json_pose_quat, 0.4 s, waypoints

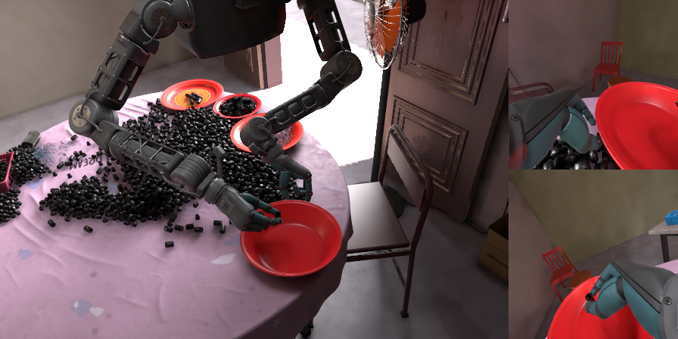R 554 -230 113, 28 80 -53, 94 -33 0, 3, tips 16 34 124, 16 60 125, 7 45 65, -10 42 57. L 482 -119 33, 42 -30 -86, -58 -81 0, 12, tips 15 -28 124, 15 -65 125, 6 -43 74, -10 -40 66. Base. Camera 1154 -585 807, -70 36 -62, 52 85 -9
{"right": {"position": [0.554, -0.230, 0.113], "rotation": [0.281, -0.714, -0.506, -0.393], "gripper": 0.003, "thumb": [0.016, 0.034, 0.124], "index": [0.016, 0.060, 0.125], "middle": [0.007, 0.045, 0.065], "ring": [-0.010, 0.042, 0.057]}, "left": {"position": [0.482, -0.119, 0.033], "rotation": [0.080, 0.918, -0.296, 0.252], "gripper": 0.012, "thumb": [0.015, -0.028, 0.124], "index": [0.015, -0.065, 0.125], "middle": [0.006, -0.043, 0.074], "ring": [-0.010, -0.040, 0.066]}, "base": [0.000, 0.000, 0.000]}

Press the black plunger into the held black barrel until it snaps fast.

{"right": {"position": [0.549, -0.218, 0.113], "gripper": 0.000, "thumb": [0.016, 0.040, 0.123], "index": [0.016, 0.055, 0.123], "ring": [-0.010, 0.043, 0.057]}, "left": {"position": [0.481, -0.120, 0.032], "rotation": [0.080, 0.917, -0.299, 0.252], "thumb": [0.015, -0.028, 0.125], "index": [0.015, -0.066, 0.125], "middle": [0.006, -0.043, 0.073], "ring": [-0.010, -0.040, 0.067]}}
